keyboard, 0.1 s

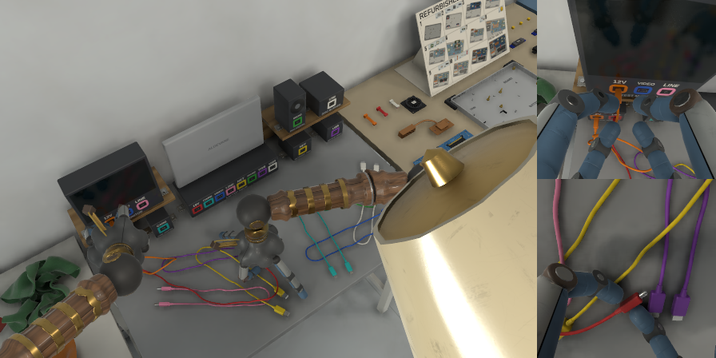R -78 1182 590, 0 100 0, 64 -1 77, 19, tips 0 -19 163, 146 0 157, -1 19 163, -146 0 158. L -422 969 592, -36 60 72, 28 -66 69, 30, tips 0 25 179, 25 0 179, 0 -25 178, -25 0 178. Base. Camera 1184, -4 80 60, 100 5 0

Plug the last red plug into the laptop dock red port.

R> x9 thumb 0 1 0 middle 0 -1 0 L> d6 r9 s6 i3 l4 x7 ring -1 0 0
